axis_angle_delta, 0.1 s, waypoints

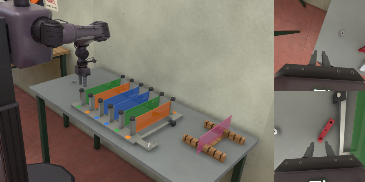R 433 55 74, 0 0 -100, -3 -100 0, 36. L 384 359 182, 0 0 -100, 26 -97 0, 16. Base. Camera -616 -1378 891, 66 61 -44, 69 -72 6

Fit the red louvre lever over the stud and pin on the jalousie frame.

right position: -0.2 -0.2 -2.0; rotation: 0.28 -0.37 0.89 0.5
left position: 0.0 0.0 0.0; rotation: -0.02 0.46 -0.89 0.6
base: 0.0 0.0 0.0
